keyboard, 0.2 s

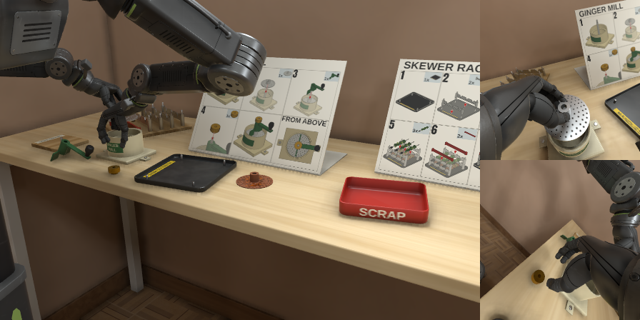R -330 329 1105, -13 99 6, -89 -14 43, 39, tips 12 14 104, 20 65 105, 5 65 105, -8 34 55, -18 33 50. L -344 286 1253, 46 86 -22, -46 2 -89, 14, tips 12 -25 104, 19 -52 106, 5 -51 105, -8 -35 47, -18 -35 43. Base. Camera 417, -1 33 94, 100 3 0

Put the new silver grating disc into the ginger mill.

L> f3 x14
